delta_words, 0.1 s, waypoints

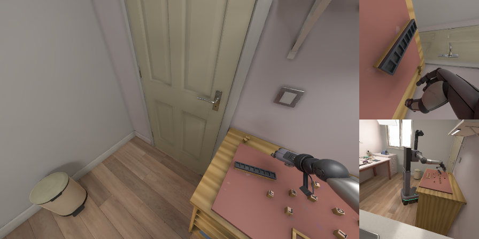R 458 512 319, 46 82 35, -62 1 78, 23, tips 13 15 105, 13 64 105, 6 37 62, -9 34 55. Base. Head 0 40. Camera 1442, 0 64 77, 100 0 0

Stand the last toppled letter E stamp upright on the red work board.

R left 52 down 2 away 107 tipaway 2 cw 11 tipright 1 open 1t499499500i500500500m500500499r500500499 B500500500 E500500
